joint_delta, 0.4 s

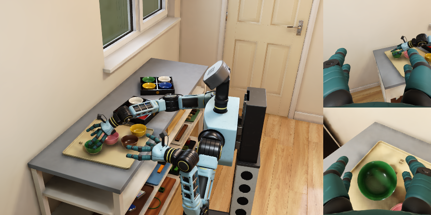R joints 78 5 -74 62 -136 47 -55, 704 84 906, 73 41 -55, 49 -87 0, 109, tips 18 -63 131, 19 63 131, -19 62 132, -19 -62 131. L joints 4 36 74 143 -85 88 -101, 342 380 1130, 94 -32 -7, -33 -93 -14, 112, tips 19 66 131, 19 -66 131, -19 -66 131, -19 66 131. Torso joints 564. Base. Camera -5 1436 1928, 21 -85 -49, -97 -24 0

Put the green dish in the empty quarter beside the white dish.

R479500489496477476514477t500512500i500488500m500489500r500511500 B500500500
